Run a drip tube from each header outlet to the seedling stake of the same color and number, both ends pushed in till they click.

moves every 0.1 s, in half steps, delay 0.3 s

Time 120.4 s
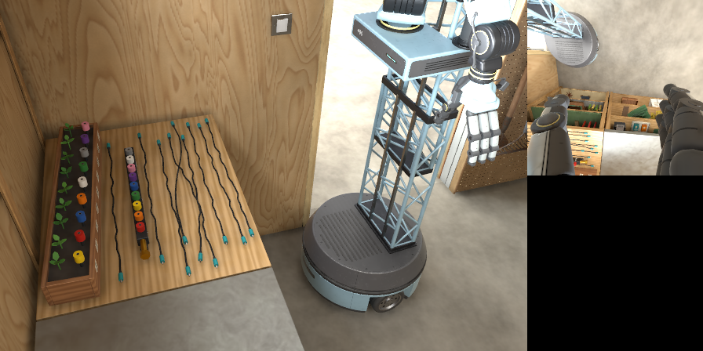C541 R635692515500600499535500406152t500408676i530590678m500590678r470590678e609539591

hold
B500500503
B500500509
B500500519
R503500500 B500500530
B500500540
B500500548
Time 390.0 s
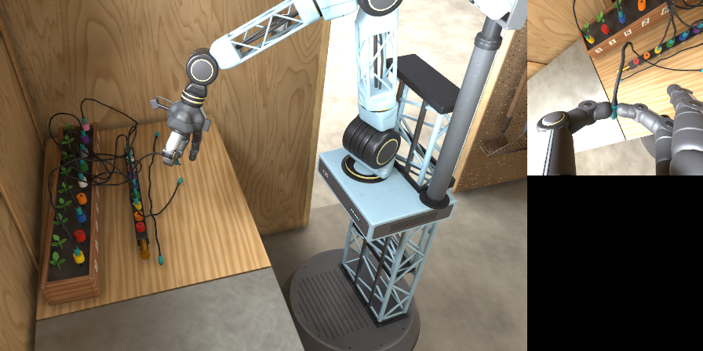C541 R435713511461589476517532593005t500484657i530595676m500512659r470594676e565605545

R401550522515506538500
R403548524515506538500
R408546521515508540500
R411542519515508540500
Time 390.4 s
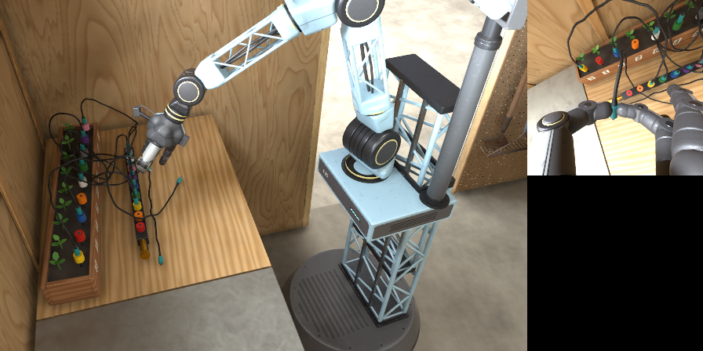C541 R414723517442580485511526596005t500484657i530595676m500512659r470594676e551609537

R417538516515508540500
R420534519515508540500
R423534519515508540500
R427532521515506540500
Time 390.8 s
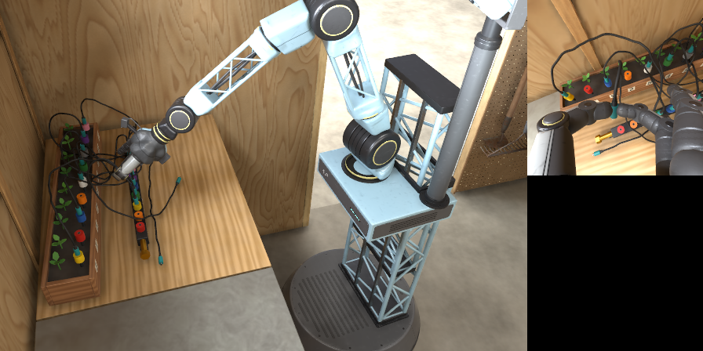C541 R394731521422563496509518598005t500484657i530595676m500512659r470594676e536616532

R430534521515506540500t500524484m500463470
R434534520515506540500
R438540516515504538500
R444546513514502536500
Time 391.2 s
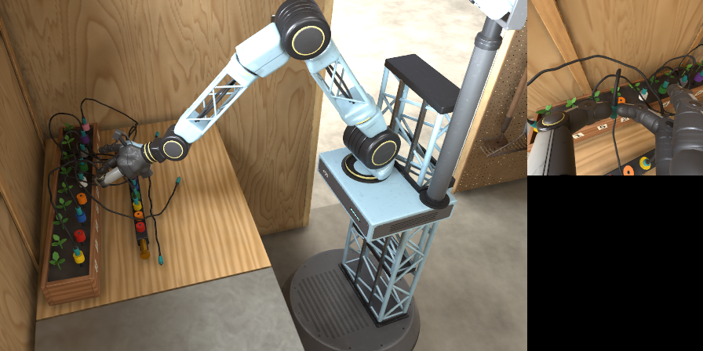C541 R380737525410543505510510599005t500484657i530595676m500512659r470594676e523624528

R456546511510500526500
R469540507505500517500
R483526505502500509500t500523484i500499500m500463471
R490520501501500504500t500521487m500466475r500499501
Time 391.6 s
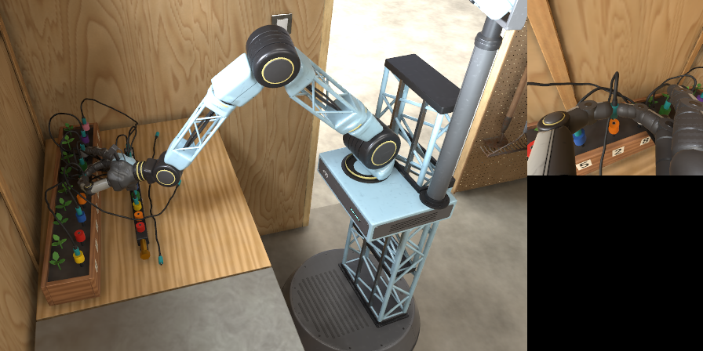C541 R366745529402515510511501599004t500484657i530595676m500512659r470594676e503644519

Rt500518489i500496501m500470479r500495502
Rt500515491i500494502m500474484r500493503
Rt500512494m500479488r500496502
Ri500499500r500501500
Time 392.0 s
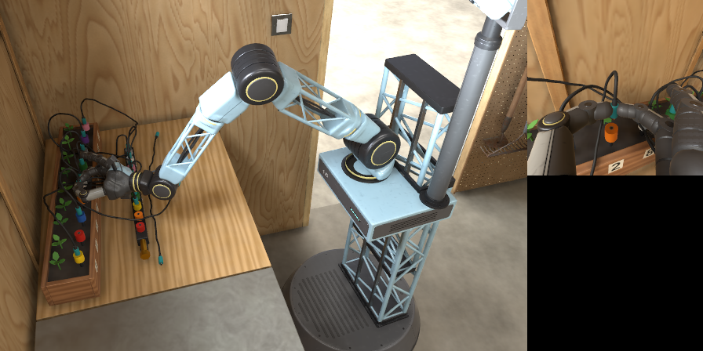C541 R362750530401510511511500599004t500484657i530594677m500512660r470594677e498649518

Rt500512493i500503499r500503499
R499502501i500504499r500504498
R497508500
R496516498499500499500
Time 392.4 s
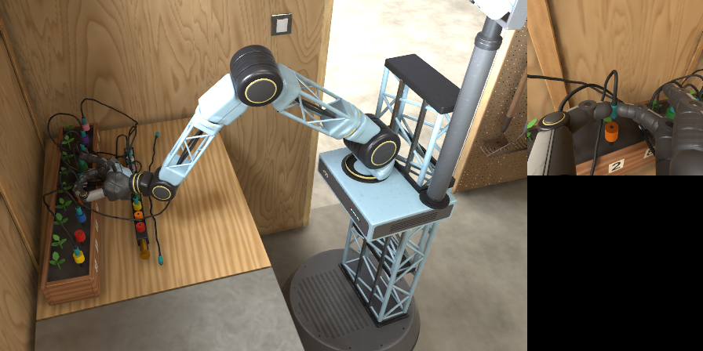C541 R362750530401510511511500599005t500484658i530589678m500512660r470590678e498649518

R496520498i500501499
R497518500
R497516500t500514492m500477485r500501500
R499514499t500517490i500501500m500473482
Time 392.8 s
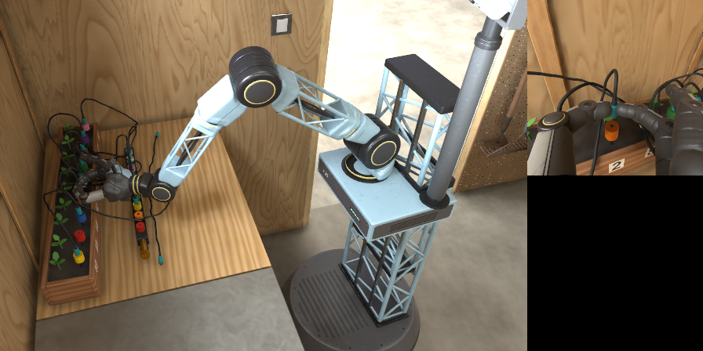C541 R361752529401511511511500599005t500483658i530593677m500512660r470593677e497651517

R500514500t500519488i500501500m500470478
R500514500t500521486m500466474
R500514500t500524483m500463470
R499512499t500525482m500462468
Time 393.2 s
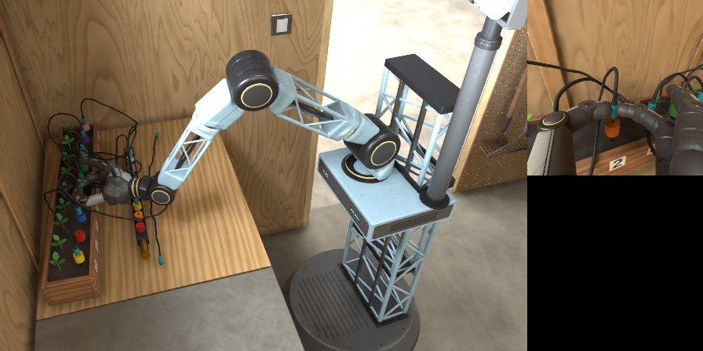C541 R361756529401511511511500599005t500484658i530594676m500512660r470594677e495653517

R499512499
R500512500
hold
hold
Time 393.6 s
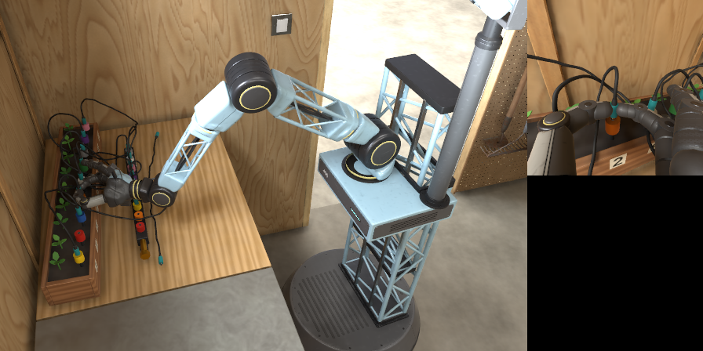C541 R361757529401510511511500599004t500484658i530595676m500512660r470594677e494654517

hold
hold
R500512500
R500518500
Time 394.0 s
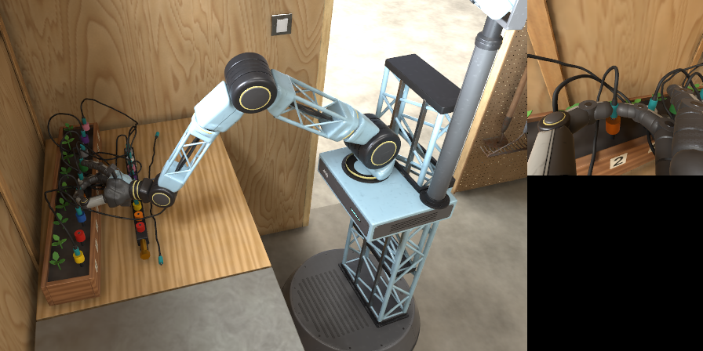C541 R361757529401510511511500599004t500484658i530595676m500512660r470594677e494654517

R500524500
R501530501
R501538501
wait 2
R500516503
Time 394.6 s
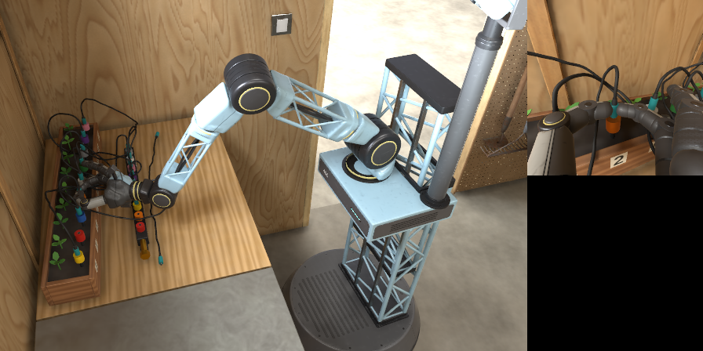C541 R361759529401510510511501599004t500484658i530595676m500512660r470594677e493656517

R501504501500500497500
R501498501
R500494503
R500494503
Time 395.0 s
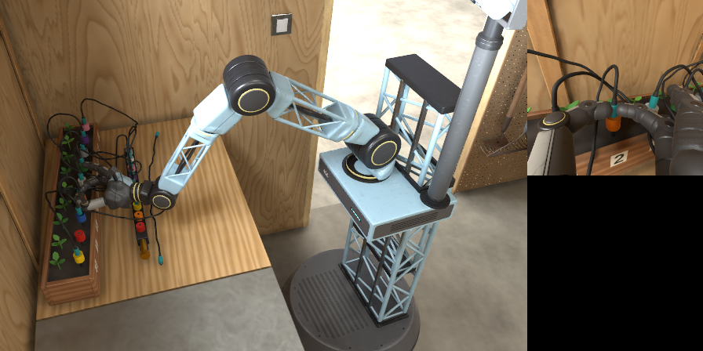C541 R361759529401511511511500599004t500484658i530595676m500512660r470594677e494655517

hold
hold
Rt500522484i500503499m500465471r500503498
Rt500512492i500514492m500480486r500515492
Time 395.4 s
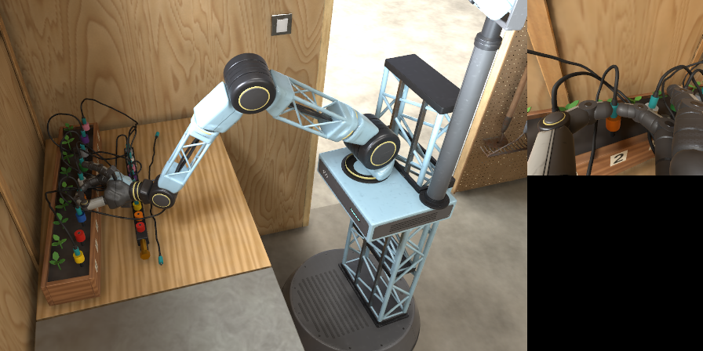C541 R361759529401511511511500599004t500484658i530595676m500512660r470594677e494655517

Rt500499498i500517491m500500497r500522487
Rt500494501i500520487m500508500r500525484
Rt500494500i500517488m500510500r500520485
R500498500t500494501i500512490m500509501r500515487
Rm500503500r500509491
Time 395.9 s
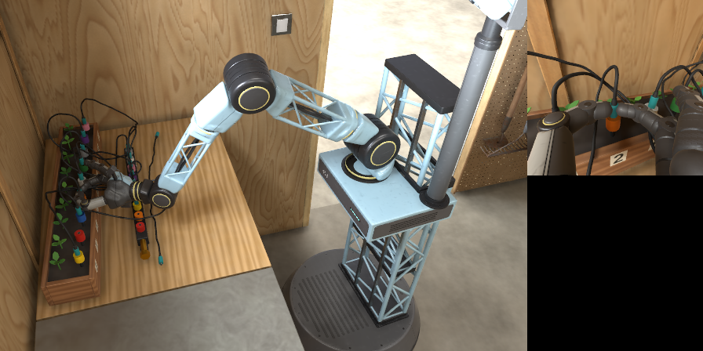C541 R361758529401511511511500599007t500482657i530610669m500513659r470611667e494654517

Rt500499500i500502498
R509502498t500497500m500501500r500503497
R520502498t500493500i500503497m500505500r500504496
R534488496500500494500t500490500i500505496m500508500r500503496
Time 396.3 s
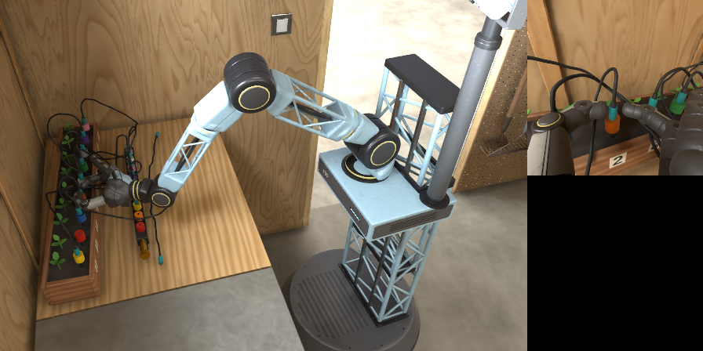C541 R361758530401511511511500599021t500477658i530621660m500521660r470628654e494654518

R547464495499500484500t500489501m500511500r500500499e552438504
R550440495496500474500t500489504i500503497m500511504r500499501e581412502
R547426495496500466500t500489509m500512509r500499501e601404495
R541420498496500460500t500490512m500511513r500498502e608408499
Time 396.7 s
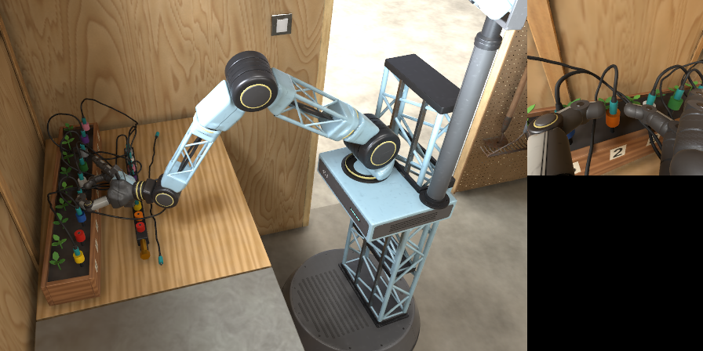C541 R366757529401514510510500599034t500470658i530623659m500527660r470629653e500648518

R540418499498502459500t500491513m500509512r500497503
R536432507502496460500t500494509r500498503
R528456515507488464500
R517482531513480467500
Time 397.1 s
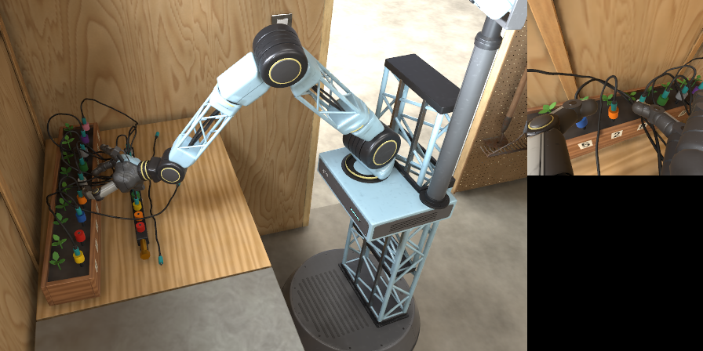C541 R375742528408537509510500599062t500457668i530624657m500543672r470627654e520629518

R512502540517478468500
R516512545517476471500
R521516543517476471500
R528514545517476471500
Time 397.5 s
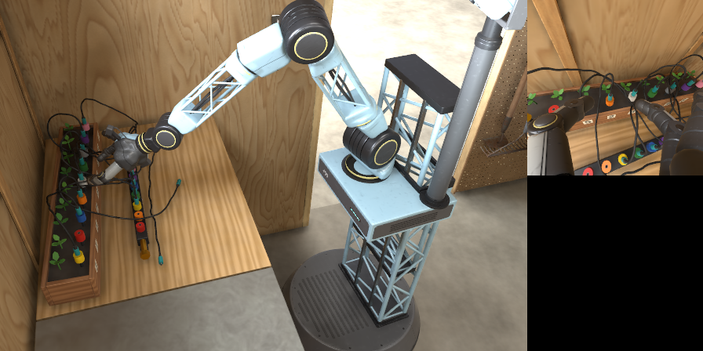C541 R381735532419558505500492600071t500451676i530625657m500546676r470624658e528621529

R533514543517476471500
R540516544517474474500
R549518548517474474500
R556520549517474474500
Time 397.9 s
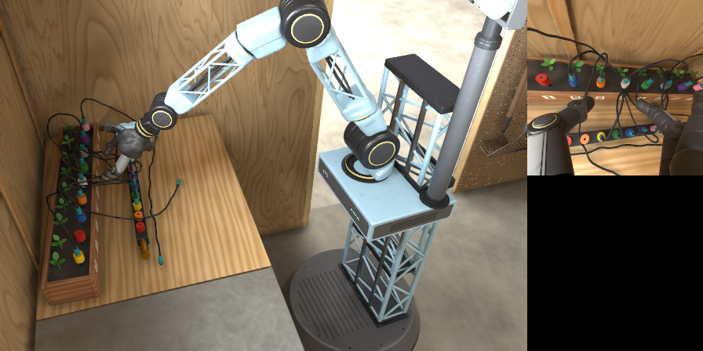C541 R387738541432573501480480596070t500452675i530625657m500546677r470624658e527619542

R559524547517474474500
R559524549518474475500t500503495m500496495
R559524549518474475500t500507490m500493490
R560524548518474475500t500509485m500491485
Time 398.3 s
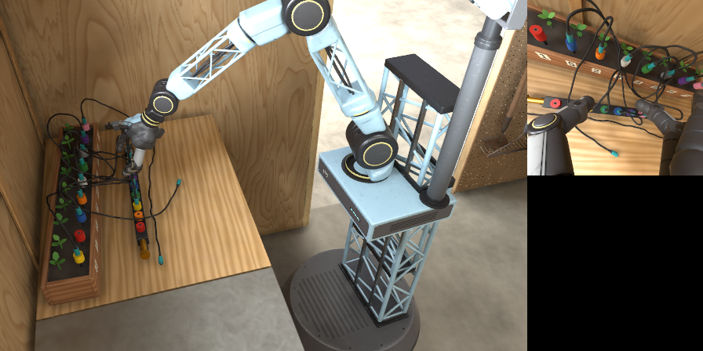C541 R397743551447585500459474587070t500452675i530625657m500546677r470624658e529617552

R563524548517474474500t500510487m500491488
R564522550518474473500t500508492m500491494
R566522551518474473500m500490498
R564526550517474474500t500503499m500489500
